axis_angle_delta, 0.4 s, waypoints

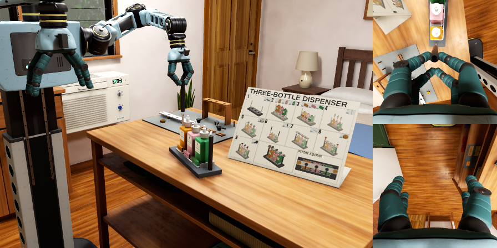R 555 -125 383, 0 0 -100, 0 100 0, 112, tips 19 -66 131, 19 66 131, -19 66 131, -19 -66 131. L 340 448 288, 18 -3 -98, -30 -95 -3, 9, tips 18 12 130, 19 -13 130, -19 -4 131, -19 6 130. Base. Camera 1353 -445 548, -70 64 -31, 67 74 1

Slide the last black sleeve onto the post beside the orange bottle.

right position: 0.0 0.0 0.0
left position: 0.1 0.0 -0.7; rotation: 0.96 -0.26 -0.06 0.3; gripper: 0.0; thumb: 0.0 -1.7 -0.8; index: 0.0 2.7 -1.4; middle: 0.0 2.7 -1.8; ring: 0.0 -2.5 -1.6
base: 0.0 0.0 0.0
